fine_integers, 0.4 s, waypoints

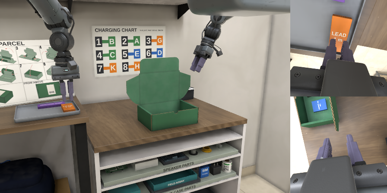R 504 -273 233, 4 47 -88, 99 -11 -1, 35. L 452 395 182, 0 0 -100, -8 -100 0, 15. Base. Camera -471 575 414, 84 -47 -25, -49 -87 -1
50382,-27286,23262,-20584,-18376,-5059,3490,45246,39521,18188,31363,-1295,-39,1454,0,0,0

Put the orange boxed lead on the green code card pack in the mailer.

50382,-27290,23263,-20586,-18375,-5059,3490,45245,39537,18190,31373,-1277,-38,854,0,2,0
